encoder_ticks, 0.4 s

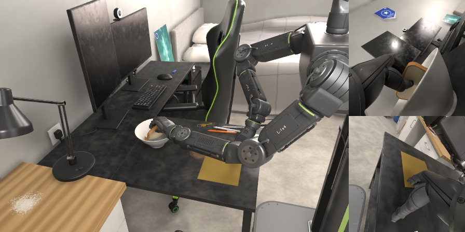R joints 69 21 -125 121 15 -54 77, 288 27 18, -7 -4 -100, 57 82 -8, 81, tips 13 -10 103, 18 89 104, 3 90 105, -11 90 102, -24 88 86. L joints 31 8 -30 59 132 -9 -127, 690 40 99, 74 -24 -62, -45 50 -74, 8, tips 12 -28 104, 18 -49 105, 3 -49 105, -11 -44 102, -23 -46 92. Torso joints 739. Camera 248 959 772, 30 -80 -52, -95 -31 -7
2838,2290,630,3421,2217,1438,2926,81,13,-10,103,18,89,104,3,90,105,-11,90,102,-24,88,86,2401,2134,1704,2718,3549,1945,606,8,12,-28,104,18,-49,105,3,-49,105,-11,-44,102,-23,-46,92,739

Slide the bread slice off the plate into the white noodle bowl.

2841,2281,626,3409,2241,1447,2919,81,13,-10,103,18,89,104,3,88,106,-11,90,102,-24,88,86,2406,2166,1649,2744,3550,1989,656,8,12,-28,104,18,-49,105,3,-50,105,-10,-44,102,-23,-46,92,738
